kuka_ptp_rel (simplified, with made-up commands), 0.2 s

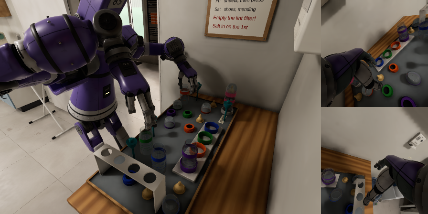R joints 136 57 -92 115 76 -97 79, 478 -242 1224, 0 0 -100, 91 -42 0, 96, tips 15 -12 123, 24 105 124, 6 106 125, -10 40 66. L joints 67 71 -39 138 63 -79 44, 408 213 1085, 2 0 -100, -97 26 -2, 60, tips 15 -9 124, 24 -84 125, 6 -84 125, -10 -40 66. Torso joints 487. Base. Camera 733 -527 1477, -47 71 -53, 84 54 -2

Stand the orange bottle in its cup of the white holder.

L: PTP_REL {A1 -7.18, A2 18.14, A3 2.13, A4 0.85, A5 8.06, A6 16.48, A7 -5.27}
L: GRIP(60.2)
